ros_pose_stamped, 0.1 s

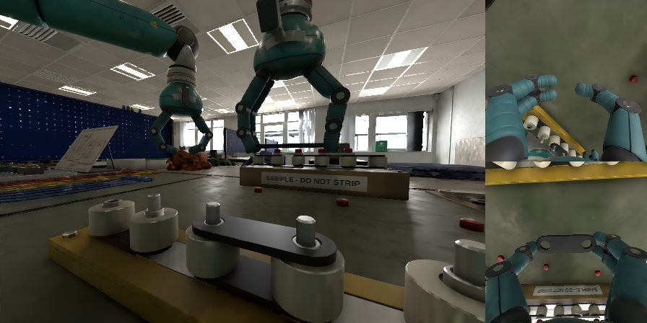R 418 -51 119, 1 -1 -100, 40 92 0, 84, tips 0 -53 145, 12 49 147, -12 48 146. L 562 146 100, 1 1 -100, 51 -86 0, 25, tips 0 21 130, 12 -20 131, -12 -20 131. Base. Camera 184 2 102, 100 3 -5, 3 -100 0
right_pose: {position: {x: 0.4178, y: -0.0509, z: 0.1188}, orientation: {x: 0.205, y: 0.979, z: -0.003, w: 0.003}}
right_gripper: {position: 0.0844}
right_thumb: {thumb_x: 0.0000, thumb_y: -0.0531, thumb_z: 0.1454}
right_index: {index_x: 0.0115, index_y: 0.0485, index_z: 0.1466}
right_middle: {middle_x: -0.0115, middle_y: 0.0482, middle_z: 0.1465}
left_pose: {position: {x: 0.5623, y: 0.1457, z: 0.1003}, orientation: {x: -0.965, y: -0.264, z: -0.004, w: 0.003}}
left_gripper: {position: 0.0247}
left_thumb: {thumb_x: 0.0000, thumb_y: 0.0214, thumb_z: 0.1295}
left_index: {index_x: 0.0115, index_y: -0.0204, index_z: 0.1308}
left_middle: {middle_x: -0.0115, middle_y: -0.0203, middle_z: 0.1308}
base: {forward: 0.0000, left: 0.0000, turn_left: 0.000}

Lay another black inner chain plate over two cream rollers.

right_pose: {position: {x: 0.3923, y: 0.0091, z: 0.1084}, orientation: {x: 0.205, y: 0.979, z: 0.000, w: 0.002}}
right_gripper: {position: 0.0694}
right_thumb: {thumb_x: 0.0000, thumb_y: -0.0434, thumb_z: 0.1455}
right_index: {index_x: 0.0115, index_y: 0.0393, index_z: 0.1466}
right_middle: {middle_x: -0.0115, middle_y: 0.0412, middle_z: 0.1465}
left_pose: {position: {x: 0.5623, y: 0.1456, z: 0.1010}, orientation: {x: -0.965, y: -0.263, z: -0.005, w: 0.003}}
left_gripper: {position: 0.0242}
left_thumb: {thumb_x: 0.0000, thumb_y: 0.0213, thumb_z: 0.1296}
left_index: {index_x: 0.0115, index_y: -0.0209, index_z: 0.1306}
left_middle: {middle_x: -0.0115, middle_y: -0.0202, middle_z: 0.1311}
base: {forward: -0.0002, left: -0.0001, turn_left: 0.000}
